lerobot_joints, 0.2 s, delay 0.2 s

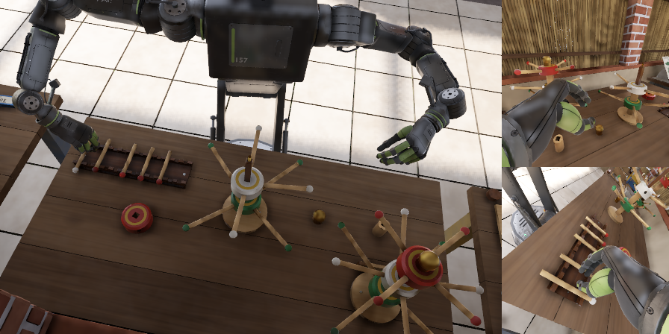R joints 72 102 -107 88 134 -65 -116, 222 -527 69, 0 -5 -100, 17 98 -5, 14, tips 15 33 125, 24 61 125, 6 61 125, -10 40 66, -22 39 60. L joints -43 56 50 116 128 -56 -21, 335 339 263, 11 -73 -68, -90 22 -38, 30, tips 15 -24 125, 24 -69 126, 6 -69 125, -10 -40 66, -21 -39 60. Torso joints 425. Base. Camera 893 -44 1073, -52 3 -85, -2 100 5
{"right_j1.pos": 71.8, "right_j2.pos": 102.1, "right_j3.pos": -106.9, "right_j4.pos": 87.8, "right_j5.pos": 133.7, "right_j6.pos": -65.4, "right_j7.pos": -116.4, "right_grip.pos": 14, "right_thumb_x.pos": 15.3, "right_thumb_y.pos": 32.6, "right_thumb_z.pos": 124.6, "right_index_x.pos": 23.8, "right_index_y.pos": 61.4, "right_index_z.pos": 125.3, "right_middle_x.pos": 6.4, "right_middle_y.pos": 61.4, "right_middle_z.pos": 125.1, "right_ring_x.pos": -9.7, "right_ring_y.pos": 39.9, "right_ring_z.pos": 66.0, "right_little_x.pos": -21.6, "right_little_y.pos": 39.0, "right_little_z.pos": 59.7, "left_j1.pos": -43.5, "left_j2.pos": 56.2, "left_j3.pos": 49.7, "left_j4.pos": 116.4, "left_j5.pos": 128.1, "left_j6.pos": -56.5, "left_j7.pos": -21.4, "left_grip.pos": 32, "left_thumb_x.pos": 15.1, "left_thumb_y.pos": -24.0, "left_thumb_z.pos": 124.6, "left_index_x.pos": 23.6, "left_index_y.pos": -69.4, "left_index_z.pos": 125.6, "left_middle_x.pos": 6.1, "left_middle_y.pos": -69.4, "left_middle_z.pos": 125.1, "left_ring_x.pos": -9.6, "left_ring_y.pos": -40.2, "left_ring_z.pos": 66.3, "left_little_x.pos": -20.8, "left_little_y.pos": -39.3, "left_little_z.pos": 59.5, "t1.pos": 425.0, "forward.pos": 0.0, "left.pos": 0.0, "turn_left.pos": 0.0}

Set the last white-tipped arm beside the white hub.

{"right_j1.pos": 71.5, "right_j2.pos": 100.0, "right_j3.pos": -109.0, "right_j4.pos": 82.7, "right_j5.pos": 136.5, "right_j6.pos": -66.3, "right_j7.pos": -120.7, "right_grip.pos": 14, "right_thumb_x.pos": 15.3, "right_thumb_y.pos": 32.4, "right_thumb_z.pos": 124.6, "right_index_x.pos": 23.7, "right_index_y.pos": 61.2, "right_index_z.pos": 126.0, "right_middle_x.pos": 6.3, "right_middle_y.pos": 61.8, "right_middle_z.pos": 125.4, "right_ring_x.pos": -9.7, "right_ring_y.pos": 39.9, "right_ring_z.pos": 66.1, "right_little_x.pos": -21.5, "right_little_y.pos": 39.0, "right_little_z.pos": 59.8, "left_j1.pos": -43.5, "left_j2.pos": 56.2, "left_j3.pos": 49.7, "left_j4.pos": 116.4, "left_j5.pos": 128.1, "left_j6.pos": -56.5, "left_j7.pos": -21.3, "left_grip.pos": 32, "left_thumb_x.pos": 15.1, "left_thumb_y.pos": -24.1, "left_thumb_z.pos": 124.6, "left_index_x.pos": 23.5, "left_index_y.pos": -69.0, "left_index_z.pos": 125.7, "left_middle_x.pos": 6.1, "left_middle_y.pos": -69.2, "left_middle_z.pos": 125.1, "left_ring_x.pos": -10.5, "left_ring_y.pos": -40.3, "left_ring_z.pos": 65.9, "left_little_x.pos": -21.2, "left_little_y.pos": -38.7, "left_little_z.pos": 58.8, "t1.pos": 425.0, "forward.pos": -0.1, "left.pos": 0.0, "turn_left.pos": 0.0}
